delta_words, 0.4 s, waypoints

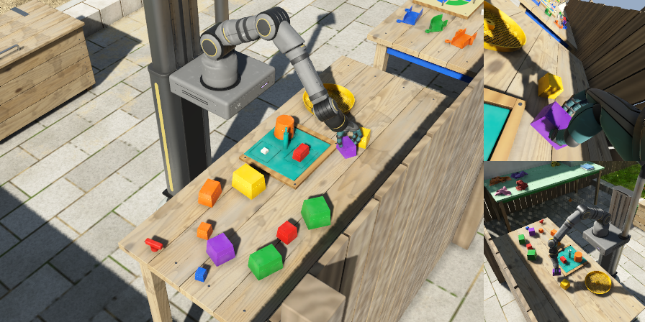R 338 1263 1405, 0 100 0, 93 0 37, 33, tips 13 18 104, 18 63 105, 3 64 105. Base. Camera 1335, -1 69 72, 100 2 0

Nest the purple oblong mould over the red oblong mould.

R left 74 up 18 away 3 cw 29 close 15t501512498i500493499m500496499 B500500500
